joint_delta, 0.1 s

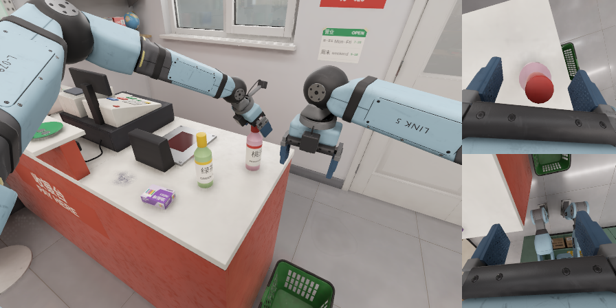R joints 90 3 -85 80 -91 95 -103, 582 93 230, 0 0 -100, 0 -100 0, 94. L joints -66 144 44 80 113 -29 6, 786 306 181, 51 -26 -82, -45 -89 0, 94. Torso joints 308. Camera 144 44 536, 71 41 -57, 50 -87 0

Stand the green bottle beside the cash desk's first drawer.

R500500500501500500501500 L515493497513498494505500
